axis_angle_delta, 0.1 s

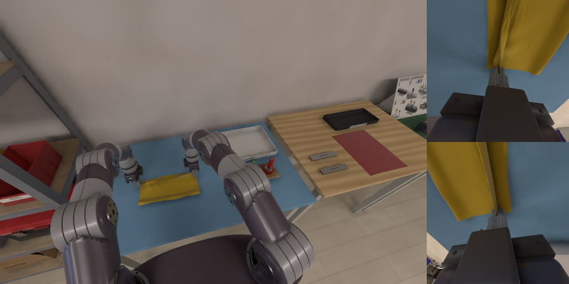R 530 -43 24, -14 0 -99, 99 -5 -14, 2. L 541 250 26, -10 1 -99, -99 4 10, 2. Base. Camera 22 -18 827, 65 -16 -74, -24 -97 0

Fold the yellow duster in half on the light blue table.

right position: 0.5 0.3 -0.1; rotation: 0.07 -0.98 0.16 3.1; gripper: 2.0
left position: 0.0 0.0 0.0; rotation: 0.86 0.51 0.05 0.1; gripper: 0.0
base: 0.0 0.0 0.0
